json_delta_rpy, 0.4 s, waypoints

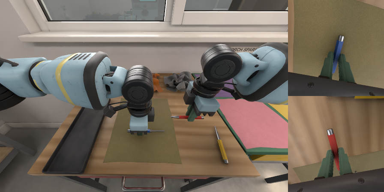R 474 -176 843, 0 1 -100, -100 3 0, 13. L 438 14 807, 0 1 -100, 100 -1 0, 13. Base. Head 0 42. Camera 246 0 1152, 74 0 -67, 0 -100 0

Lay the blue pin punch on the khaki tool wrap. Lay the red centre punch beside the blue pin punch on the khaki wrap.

{"right": {"position": {"x": -5.6, "y": 7.0, "z": 0.4}, "rotation": {"roll": 0.0, "pitch": 0.0, "yaw": 0.2}, "grip": 0.06}, "left": {"position": {"x": -0.3, "y": 0.3, "z": -9.4}, "rotation": {"roll": -0.1, "pitch": 0.4, "yaw": -0.1}, "grip": 0.06}, "base": {"forward": 0.1, "left": 0.1, "turn_left": 0.0}, "head": {"pan": 0.2, "tilt": 0.2}}
